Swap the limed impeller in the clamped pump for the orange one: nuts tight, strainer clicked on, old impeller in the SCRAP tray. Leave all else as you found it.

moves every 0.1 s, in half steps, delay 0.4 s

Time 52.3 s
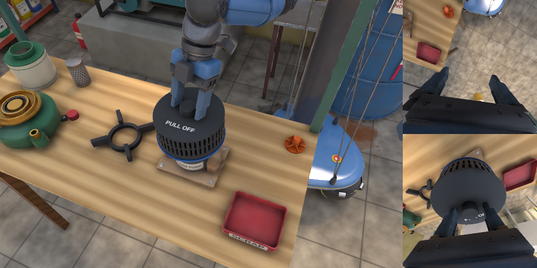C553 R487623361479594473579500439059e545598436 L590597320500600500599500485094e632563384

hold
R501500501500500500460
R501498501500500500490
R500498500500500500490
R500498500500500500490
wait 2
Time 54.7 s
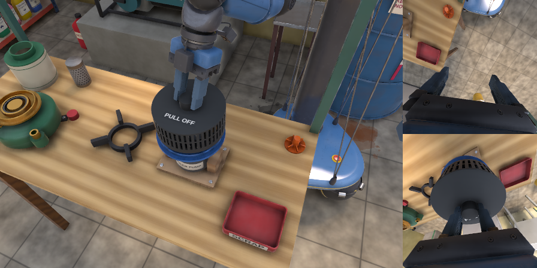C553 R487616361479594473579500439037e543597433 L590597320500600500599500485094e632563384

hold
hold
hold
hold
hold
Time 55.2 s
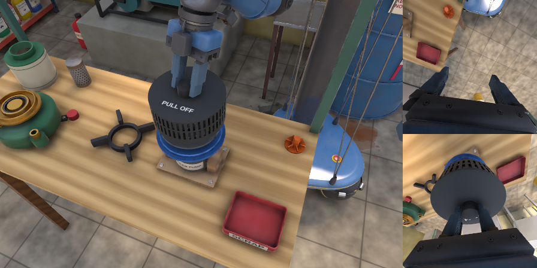C553 R487607361479594473579500439037e541595430 L590597320500600500599500485094e632563384

R501498501
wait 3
R494492521500502500500
R484488543500506500500
R477488569500510500500
R470490587500512500500
R466494597499512501500
R465496599497512503500
R465500599499514504500
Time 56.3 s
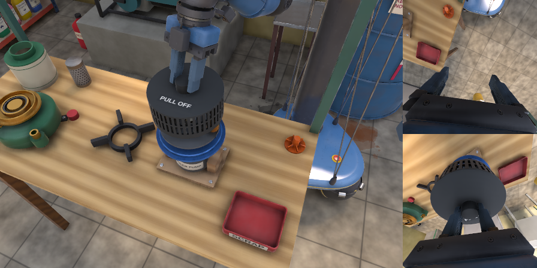C553 R485606365479594473578500437037e540595432 L590597320500600500599500485094e632563384

R466510594500514503500
R474538580501512499500
R479568563504512496500
R486588544503514497500
R491596530501514499500
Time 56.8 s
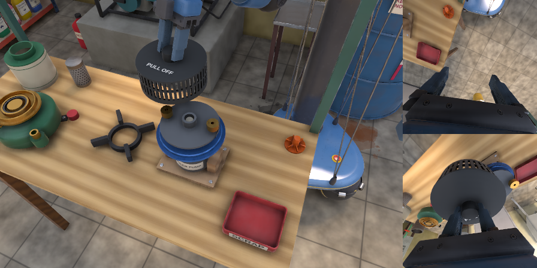C553 R476605391474593475570500428037e541600444 L590597320500600500599500485094e632563384

R496598518500512500500
R498600514501512501500
R499600510501514501500
R500596506499512501500
R500580503499510501500
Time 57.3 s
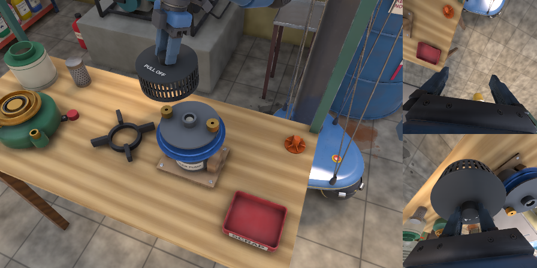C553 R471624406473594479561500420037e549603454 L590597320500600500599500485094e632563384

R501562501500508500500
R501540499
R503524500
R503510500
hold
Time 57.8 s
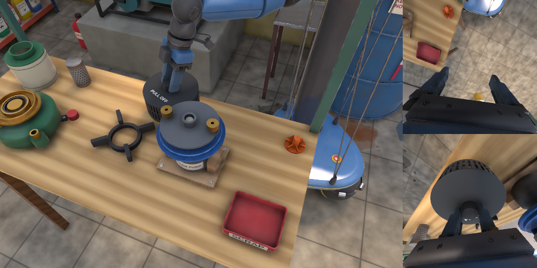C553 R470651409470594482551500414037e556605458 L590597320500600500599500485094e632563384

hold
hold
R500500500500500500500
hold
hold
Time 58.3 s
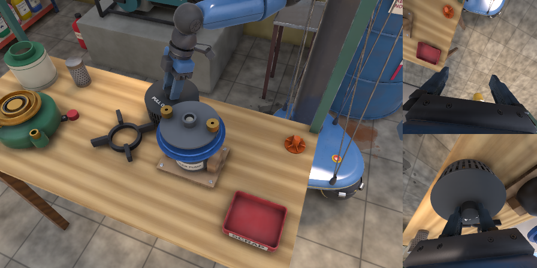C553 R470657409470594483550500413037e557605458 L590597320500600500599500485094e632563384

R500500500
R500498500
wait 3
R501498501500500500513
hold
hold
R500500500
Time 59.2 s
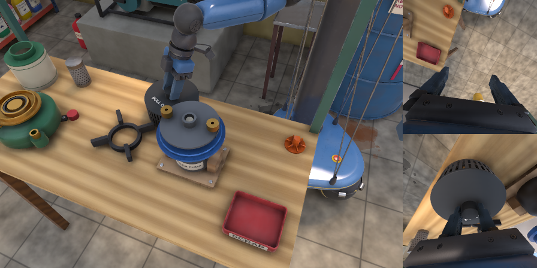C553 R470657409470594483550500413037e557605459 L590597320500600500599500485094e632563384

hold
hold
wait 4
R501474501
R504448496500506497494
R515438476493536487500
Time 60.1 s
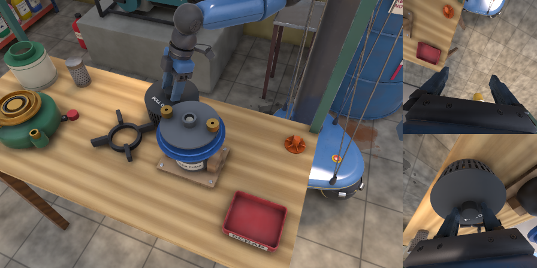C553 R470657409470594483550500413050e557605459 L590597320500600500599500485094e632563384

R528438452484570479500
R538440437484588476500
R542444429485592475500
R543446425484594476500
R543446425485596478500
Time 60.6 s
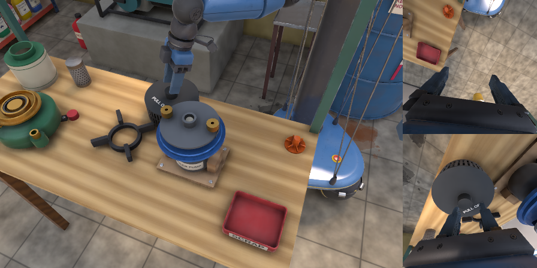C553 R472646405472595484532494406044e555605457 L590597320500600500599500485094e632563384

R545448427488596478500
R546450425491596478500
R546454419490596482500
R546458417485598486500
R547474415488600486500
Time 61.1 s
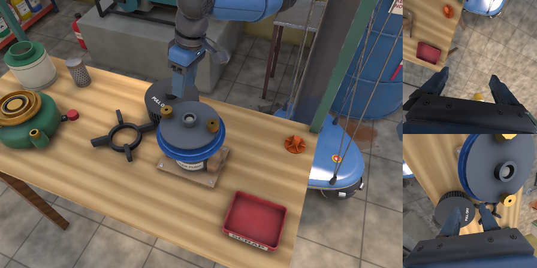C553 R484631385482598491446482418044e548602446 L590597320500600500599500485094e632563384

R549492417492600482500
R539514435501586482500
R524536465509568484500
R511542488508544488500
R503536500503518494500
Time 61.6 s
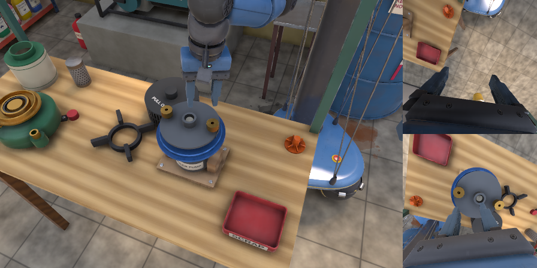C553 R496621363491599493400491496044e543595429 L590597320500600500599500485094e632563384

R500530503
R500528503500500500460
R501518501500500500460
R500508500500500500460
hold
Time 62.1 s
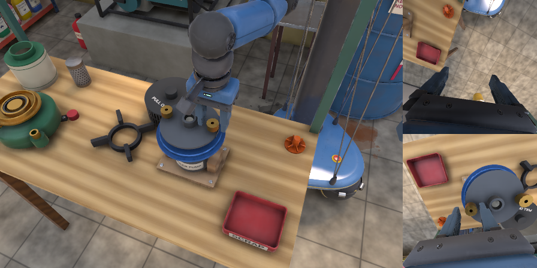C553 R501630356500600500408500539044e541591422 L590597320500600500599500485094e632563384

R500500500500500500464
hold
hold
hold
hold
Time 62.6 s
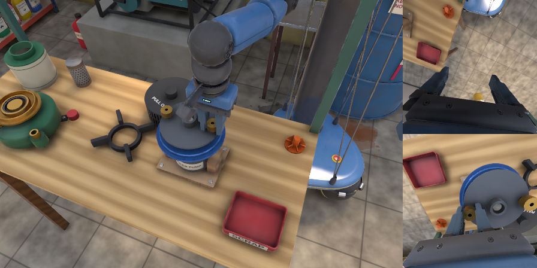C553 R501633356500600500408500540027e542591423 L590597320500600500599500485094e632563384

hold
R503498500500452500500
R503498500500404500500
R503498500499386499500
R503498500499386499500
R503498500499386499500
R503498500499386499500
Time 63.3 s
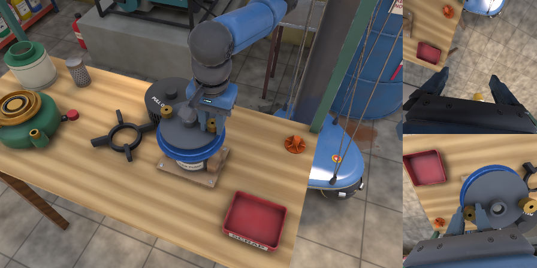C553 R501633356500600501404500527027e542591422 L590597320500600500599500485094e632563384

R503498500499386499500
R503498500499386499500
R503498500500388500500
R503498500501388499500
R503498500501386499500
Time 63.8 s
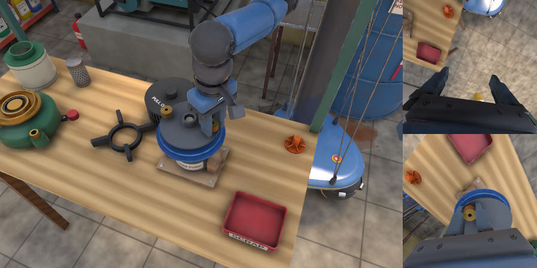C553 R501633356499600500430500428027e542592423 L590597320500600500599500485094e632563384

R503498500501386499500
R503498500501388499500
R503498500501388499500
R503498500501386499500
R503498500501386499500
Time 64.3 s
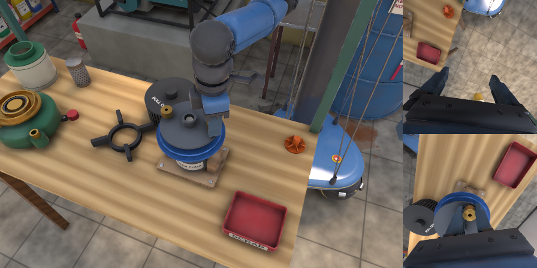C553 R501633356499600500530500405027e542592423 L590597320500600500599500485094e632563384

R503498500500386500500
R503498500500388500500
R503498500500388500500
R503498500500386500500
R503498500500386500500
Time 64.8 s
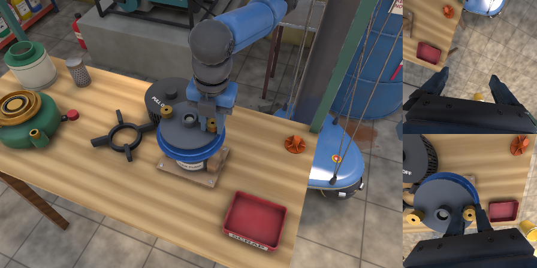C553 R501633356500600499598500480027e542592423 L590597320500600500599500485094e632563384

R503498500500388500500
R503498500500388500500
R504498498500386500500
R504498498500386500500
R503498500500386500500
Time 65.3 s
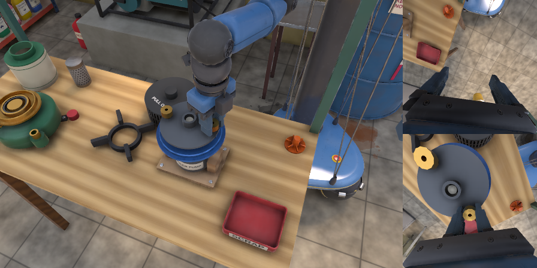C553 R501633356500600500564500577027e542592423 L590597320500600500599500485094e632563384

R503498500500388500500
R503498500500396500510
R503498500500434500509
R503498500500476500500
hold
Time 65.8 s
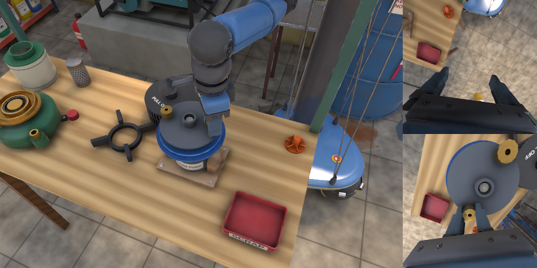C553 R501633356500600500464500593027e542591423 L590597320500600500599500485094e632563384

R503498500500508500500
R500498500500548500500
R499500501500590500500
R499500501500610500500
R500500500500612500500
